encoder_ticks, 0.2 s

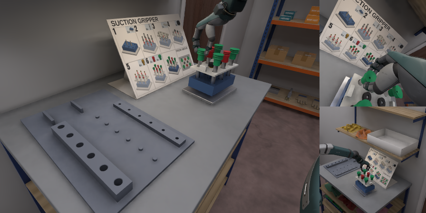R joints 13 9 104 30 2, 594 -104 179, 0 2 -100, 97 -25 -1, 29, tips 15 23 124, 25 66 125, 6 68 126. Torso joints 480. Base. Camera 224 507 365, 57 -62 -54, -71 -70 5
2193,2150,3233,2391,2069,29,15,23,124,25,66,125,6,68,126,480,0,0,2048

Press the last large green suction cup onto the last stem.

2193,2149,3231,2394,2069,35,15,19,124,25,70,125,6,72,126,480,0,0,2048
